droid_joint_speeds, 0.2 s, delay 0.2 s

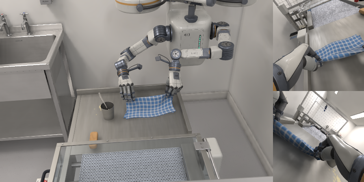R joints -30 45 41 116 80 -39 -23, 424 -382 953, 56 10 -82, 82 12 57, 0, tips 15 39 125, 26 48 125, 3 49 126, -12 47 122, -28 49 110. L joints 90 -8 -93 90 52 -84 117, 416 -190 953, 1 -31 -95, -98 -17 5, 0, tips 16 -36 125, 17 -50 125, 6 -45 63, -10 -43 56, -22 -42 51. Torso joints 553. Camera 1611 -376 1837, -82 2 -58, 5 100 -5

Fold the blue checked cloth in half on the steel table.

[-0.24, 0.10, 0.23, 0.10, -0.05, -0.40, 0.28, 1.00, 0.000, 0.000, 0.000, 0.000, 0.000, 0.000, 0.000, 0.000, 0.000, 0.000, 0.000, 0.000, 0.000, 0.000, 0.000, -0.22, -0.12, -0.10, 0.29, -0.42, -0.34, 0.28, 1.00, 0.000, 0.000, 0.000, 0.000, 0.000, 0.000, 0.000, 0.000, 0.000, 0.000, 0.000, 0.000, 0.000, 0.000, 0.000, -0.005]
